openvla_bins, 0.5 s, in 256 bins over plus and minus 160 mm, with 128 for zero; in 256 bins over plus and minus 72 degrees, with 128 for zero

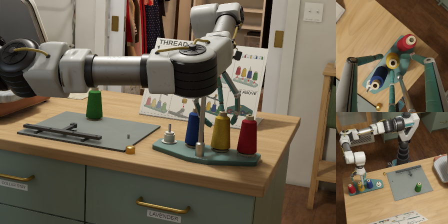R 153 22 1588, 18 93 31, -18 34 -92, 61, tips 0 -37 199, 32 19 199, -31 18 200. Base. Camera 1414, 6 -97 -25

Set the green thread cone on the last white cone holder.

76 83 142 131 113 122 90 128 128 128 128 128 128 128 128 128 128 128 128
